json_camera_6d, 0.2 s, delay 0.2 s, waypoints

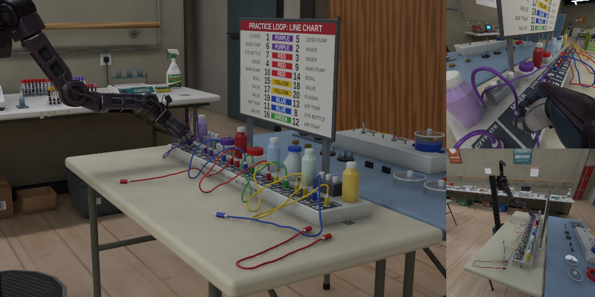R -123 -28 2190, 36 67 65, 73 23 -64, 1, tips 9 29 105, 14 48 106, 6 38 53, -9 36 47, -18 35 43. Base. Camera 526, 0 -97 -22
{"arm": {"position": [-0.123, -0.028, 2.190], "rotation": [0.578, -0.707, 0.407, 0.731, 0.226, -0.644], "gripper": 0.001, "thumb": [0.009, 0.029, 0.105], "index": [0.014, 0.048, 0.106], "middle": [0.006, 0.038, 0.053], "ring": [-0.009, 0.036, 0.047], "little": [-0.018, 0.035, 0.043]}, "base": [0.000, 0.000, 0.000]}

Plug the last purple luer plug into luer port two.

{"arm": {"position": [-0.122, -0.022, 2.191], "rotation": [0.580, -0.705, 0.409, 0.731, 0.228, -0.644], "gripper": 0.000, "thumb": [0.014, 0.047, 0.098], "index": [0.016, 0.031, 0.099], "middle": [0.006, 0.038, 0.053], "ring": [-0.009, 0.036, 0.047], "little": [-0.018, 0.034, 0.044]}, "base": [0.000, 0.000, 0.000]}
